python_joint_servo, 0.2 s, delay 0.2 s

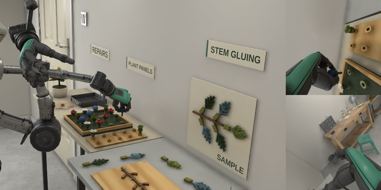R joints 71 6 5 135 -76 -113 67, 358 -451 1224, 73 -58 -35, -65 -75 -10, 96, tips 15 -12 123, 21 106 124, 4 106 125, -13 107 122, -28 104 102. L joints 93 23 -83 75 32 -79 29, 701 138 882, 16 57 -81, -96 27 0, 6, tips 16 -33 124, 15 -63 125, 6 -44 63, -10 -40 57, -21 -40 52. Torso joints 178. Base. Camera 271 -1342 1414, 32 90 -28, 94 -33 3
right.servo_j([1.235, 0.110, 0.088, 2.364, -1.319, -1.976, 1.169])
right.gripper.move(0.096)
right.move_thumb(0.015, -0.012, 0.123)
right.move_index(0.021, 0.106, 0.124)
right.move_middle(0.004, 0.106, 0.125)
right.move_ring(-0.013, 0.107, 0.122)
right.move_little(-0.028, 0.104, 0.102)
left.servo_j([1.617, 0.397, -1.445, 1.312, 0.562, -1.376, 0.499])
left.gripper.move(0.006)
left.move_thumb(0.016, -0.033, 0.124)
left.move_index(0.015, -0.063, 0.125)
left.move_middle(0.006, -0.044, 0.063)
left.move_ring(-0.010, -0.040, 0.057)
left.move_little(-0.021, -0.040, 0.052)
torso.move(0.178)
base.move(0.000, 0.000, 0.000)

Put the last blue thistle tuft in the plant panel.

right.servo_j([1.233, 0.110, 0.088, 2.365, -1.319, -1.976, 1.170])
left.servo_j([1.590, 0.391, -1.466, 1.296, 0.542, -1.348, 0.524])
left.gripper.move(0.000)
left.move_thumb(0.017, -0.048, 0.119)
left.move_index(0.018, -0.048, 0.119)
left.move_middle(0.006, -0.045, 0.063)
left.move_ring(-0.010, -0.043, 0.056)
left.move_little(-0.022, -0.042, 0.051)
